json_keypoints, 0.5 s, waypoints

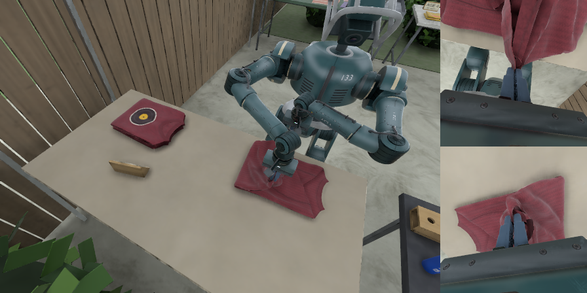R 504 -41 969, -1 1 -100, 1 -100 -1, 4. L 231 -46 969, -20 0 -98, 0 -100 0, 2. Base. Camera 985 -37 1661, -57 -29 -77, -48 88 2
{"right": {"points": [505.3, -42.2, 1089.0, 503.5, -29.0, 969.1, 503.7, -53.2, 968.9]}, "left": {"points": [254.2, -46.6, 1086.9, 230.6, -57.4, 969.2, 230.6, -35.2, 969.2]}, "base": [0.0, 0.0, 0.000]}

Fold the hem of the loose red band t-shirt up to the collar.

{"right": {"points": [499.5, 15.9, 1044.9, 502.4, 27.1, 925.0, 498.6, 6.7, 924.8]}, "left": {"points": [250.4, 12.1, 1043.5, 232.0, 2.6, 924.9, 228.2, 22.5, 925.6]}, "base": [-0.1, 0.0, 0.000]}
